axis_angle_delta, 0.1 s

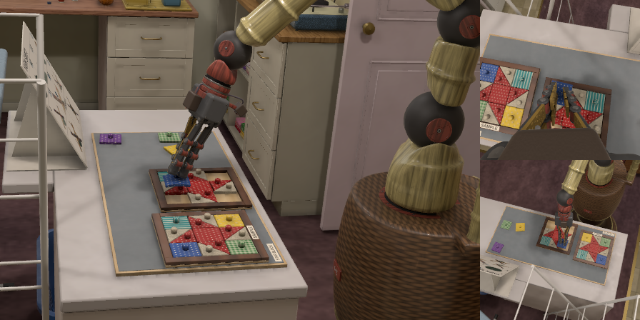R 579 -37 95, 38 13 -92, 33 -94 1, 13. Camera 698 1558 795, -15 -91 -39, -99 12 8

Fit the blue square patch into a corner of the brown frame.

position: -0.5 0.7 -0.6; rotation: 0.20 0.25 0.95 1.6; gripper: 1.0
